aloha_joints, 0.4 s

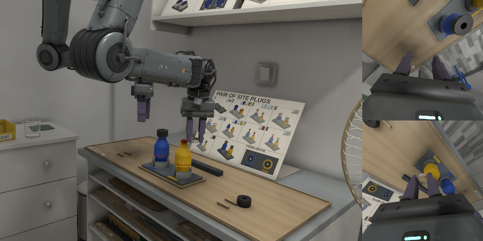R joints -29 2 -10 119 -9 -85 -36, 273 -156 161, 7 9 -99, -81 59 0, 26. L joints -3 21 -55 114 62 -100 126, 269 108 178, 0 0 -100, -76 -65 0, 52. Torso joints 706. Base. Camera -390 -792 398, 67 71 -20, 73 -68 6
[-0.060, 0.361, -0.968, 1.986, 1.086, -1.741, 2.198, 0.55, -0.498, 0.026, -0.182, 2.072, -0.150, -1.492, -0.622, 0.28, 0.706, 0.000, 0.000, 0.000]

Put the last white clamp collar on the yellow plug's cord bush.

[-0.059, 0.361, -0.969, 1.986, 1.086, -1.740, 2.199, 0.55, -0.479, 0.223, -0.466, 2.123, 0.130, -1.389, -0.159, 0.01, 0.706, 0.000, 0.000, 0.000]
